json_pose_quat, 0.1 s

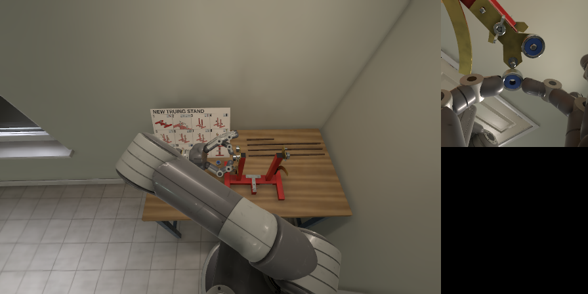R 404 209 314, 21 -98 0, 67 15 73, 22, tips 0 -26 158, 30 95 177, 0 19 160, -30 94 176. Base. Camera 9 172 982, 54 12 -83, 22 -98 0
{"arm": {"position": [0.404, 0.209, 0.314], "rotation": [0.681, 0.625, 0.331, -0.190], "gripper": 0.022, "thumb": [0.000, -0.026, 0.158], "index": [0.030, 0.095, 0.177], "middle": [0.000, 0.019, 0.160], "ring": [-0.030, 0.094, 0.176]}, "base": [0.000, 0.000, 0.000]}

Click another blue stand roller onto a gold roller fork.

{"arm": {"position": [0.407, 0.209, 0.311], "gripper": 0.007, "thumb": [0.000, -0.017, 0.154], "index": [0.030, 0.094, 0.177], "middle": [0.000, 0.006, 0.154]}}
